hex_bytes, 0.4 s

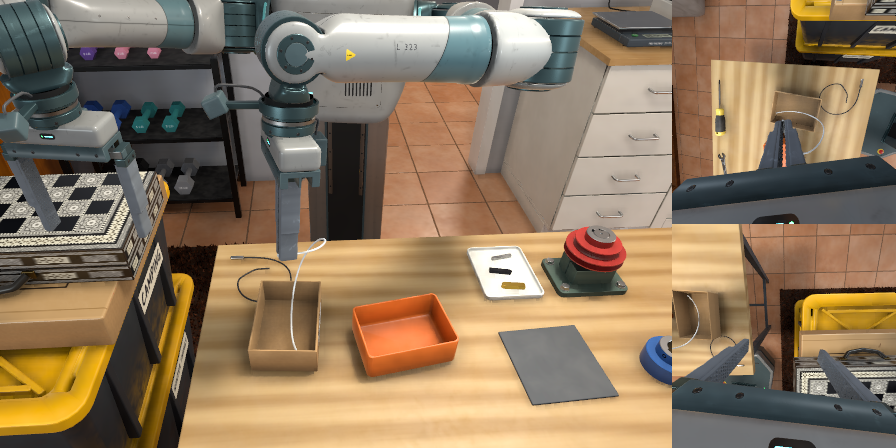R -342 428 541, 0 100 0, -99 0 11, 128. L -67 433 493, -6 98 -17, -29 14 95, 6. Camera 1475, 0 62 78, 100 0 0

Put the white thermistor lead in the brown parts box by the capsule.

80080080080080080000088E7A6AB485E963921F6C
